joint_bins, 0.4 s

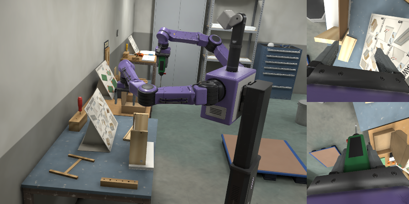R joints 128 19 68 72 71 123 -110, 563 -127 462, 9 -21 -97, 91 41 0, 46. L joints 84 45 104 85 42 123 119, 572 245 289, 1 0 -100, 85 53 1, 94. Torso joints 826. Base. Camera -439 1538 878, 50 -80 -33, -83 -55 7

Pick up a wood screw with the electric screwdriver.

127 127 128 127 128 128 128 98 128 128 128 128 128 128 127 255 128 116 129 95
